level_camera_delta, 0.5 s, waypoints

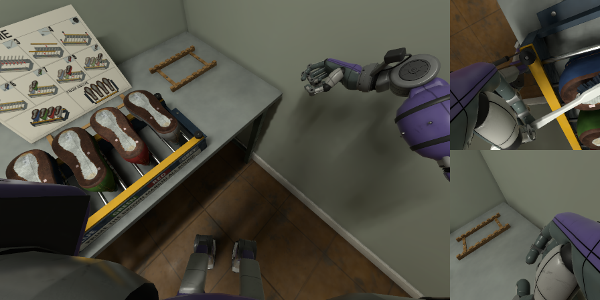R 228 343 391, -82 57 -5, -2 5 100, 13, tips 17 27 107, 17 67 108, 6 44 74, -10 40 66. L -397 350 -10, 67 27 69, -16 -85 49, 0, tips 14 -38 124, 20 -52 125, 3 -53 125, -13 -54 122. Base. Head 6 63. Camera 535, 0 89 45, 100 0 0

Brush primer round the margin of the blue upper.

R500500500t500500500i500500500m500500500r500500500 L536497481500500499500t505465481i499521489m501510495r501505498 B500500500 E500500
